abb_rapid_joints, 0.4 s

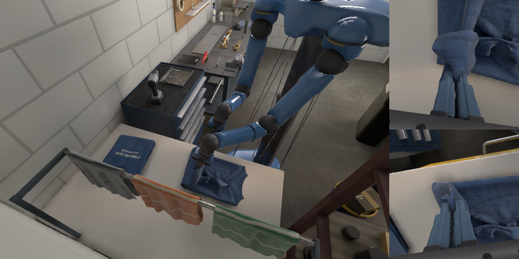R joints -32 16 95 -15 -109 -14, 493 -21 1028, 16 -19 -97, -63 74 -25, 8. L joints -5 34 66 10 -90 46, 666 126 1028, 16 -19 -97, -62 74 -25, 7. Torso joints 835. Base. Camera 930 604 1902, -31 -60 -74, -88 48 -2
T_ROB_R: MoveAbsJ [-31.8,16.2,95.3,-14.9,-108.8,-13.6], vmax, fine, tool0;
T_ROB_R: g_MoveTo 7.8;
T_ROB_L: MoveAbsJ [-5.1,34.4,66.3,9.9,-90.3,46.3], vmax, fine, tool0;
T_ROB_L: g_MoveTo 7.5;
Set_torso [835.4];
Set_base [0.0,0.0,0.0];

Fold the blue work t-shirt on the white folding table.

T_ROB_R: MoveAbsJ [-31.9,16.2,95.4,-14.9,-108.8,-13.6], vmax, fine, tool0;
T_ROB_R: g_MoveTo 7.3;
T_ROB_L: MoveAbsJ [-5.1,34.3,66.5,9.9,-90.4,46.2], vmax, fine, tool0;
T_ROB_L: g_MoveTo 4.6;
Set_base [-3.8,3.0,0.0];
